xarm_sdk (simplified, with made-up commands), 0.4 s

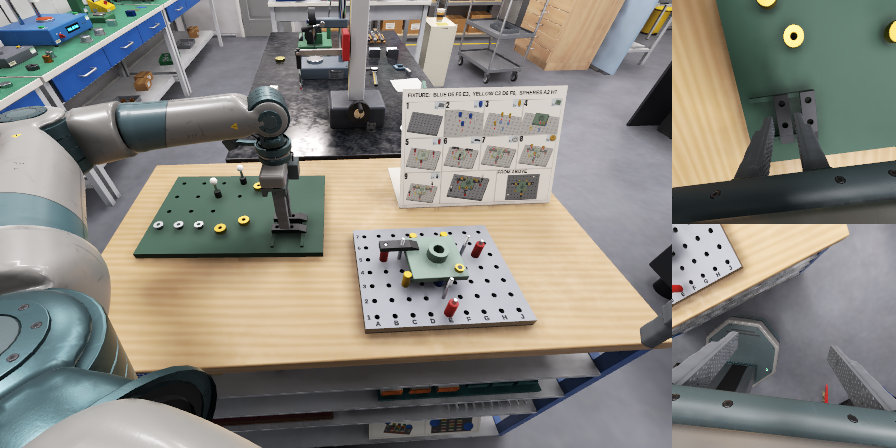R 453 -260 224, 0 0 -100, 0 -100 0, 128. L 511 415 65, 0 0 -100, 85 52 0, 29. Base. Head 31 45. Camera 125 42 568, 61 36 -71, 51 -86 0
right.set_servo_cartesian([453.3, -260.2, 223.6, 180.0, 0.1, 0.0])
right.set_gripper_position(850)
left.set_servo_cartesian([510.9, 414.5, 64.6, -179.9, 0.0, 121.4])
left.set_gripper_position(189)
base.move(0.0, 0.0, 0.0)
head.move(30.9, 44.9)

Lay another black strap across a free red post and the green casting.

right.set_servo_cartesian([453.1, -260.0, 223.8, 180.0, 0.1, 0.0])
left.set_servo_cartesian([511.8, 413.2, 60.5, -179.9, 0.0, 121.4])
base.move(0.1, -0.1, 0.0)
